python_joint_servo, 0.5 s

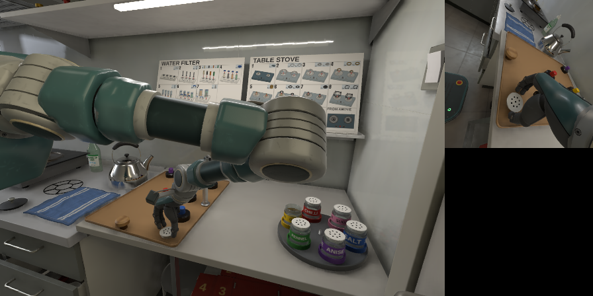R joints 53 79 -94 128 66 -28 -14, 322 -168 888, -1 0 -100, 43 90 0, 49, tips 15 14 124, 24 79 125, 6 79 125, -10 40 66, -21 39 59. Torso joints 786. Base. Camera -174 -502 1303, 92 29 -27, 31 -95 0
arm.servo_j([0.922, 1.381, -1.648, 2.240, 1.158, -0.480, -0.247])
arm.gripper.move(0.049)
arm.move_thumb(0.015, 0.014, 0.124)
arm.move_index(0.024, 0.079, 0.125)
arm.move_middle(0.006, 0.079, 0.125)
arm.move_ring(-0.010, 0.040, 0.066)
arm.move_little(-0.021, 0.039, 0.059)
torso.move(0.786)
base.move(0.000, 0.000, 0.000)

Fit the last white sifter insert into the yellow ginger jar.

arm.servo_j([0.926, 1.370, -1.668, 2.224, 1.147, -0.464, -0.244])
arm.gripper.move(0.028)
arm.move_thumb(0.015, 0.023, 0.124)
arm.move_index(0.024, 0.073, 0.125)
arm.move_middle(0.006, 0.073, 0.124)
arm.move_ring(-0.010, 0.040, 0.064)
arm.move_little(-0.021, 0.039, 0.057)
torso.move(0.787)
